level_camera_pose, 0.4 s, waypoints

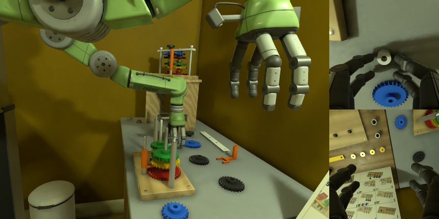R 161 30 319, 9 100 0, -4 0 100, 100, tips 18 -58 146, 18 58 146, -18 58 146, -18 -58 146. L 66 316 813, 3 100 1, -26 0 97, 36, tips 18 26 147, 18 -26 147, -18 -26 146, -18 26 146. Base. Camera 335, 1 20 98, 100 -5 0
R540508330509600500496500600100t500500500i500500500m500500500r500500500 L516579453503600501474500597036t500500500i500500500m500500500r500500500 B500500500

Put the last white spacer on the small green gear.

Ri500500501m500500501r500500501 L516579453503600501474500597028t500493500i500506500m500505500r500495500
